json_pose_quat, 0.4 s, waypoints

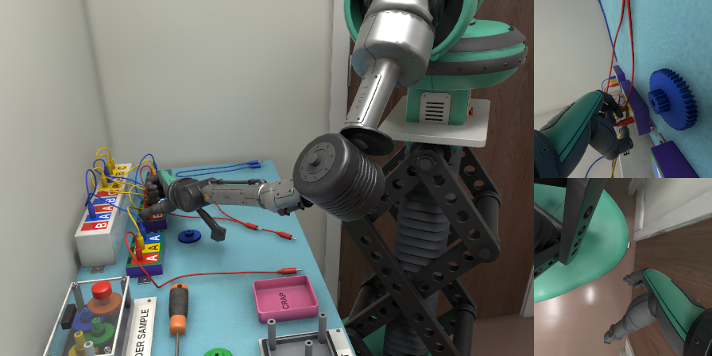R -21 -270 450, -68 -6 -73, 73 -6 -68, 96, tips 15 -12 123, 21 106 124, 4 106 125, -13 107 122, -28 104 102. L 537 290 846, 85 28 -44, -33 94 -3, 9, tips 18 -30 106, 18 -64 108, 6 -44 73, -10 -41 64, -21 -39 59. Base. Camera -103 953 1319, 40 -81 -42, -90 -43 -3
{"right": {"position": [-0.021, -0.270, 0.450], "rotation": [0.232, -0.670, -0.646, 0.284], "gripper": 0.096, "thumb": [0.015, -0.012, 0.123], "index": [0.021, 0.106, 0.124], "middle": [0.004, 0.106, 0.125], "ring": [-0.013, 0.107, 0.122], "little": [-0.028, 0.104, 0.102]}, "left": {"position": [0.537, 0.290, 0.846], "rotation": [0.523, -0.152, 0.835, 0.075], "gripper": 0.009, "thumb": [0.018, -0.030, 0.106], "index": [0.018, -0.064, 0.108], "middle": [0.006, -0.044, 0.073], "ring": [-0.010, -0.041, 0.064], "little": [-0.021, -0.039, 0.059]}, "base": [0.000, 0.000, 0.000]}

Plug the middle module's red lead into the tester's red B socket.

{"left": {"position": [0.443, 0.265, 0.918], "rotation": [0.323, -0.087, 0.940, 0.061], "thumb": [0.018, -0.030, 0.107], "middle": [0.006, -0.044, 0.074], "ring": [-0.010, -0.040, 0.066], "little": [-0.022, -0.039, 0.059]}}
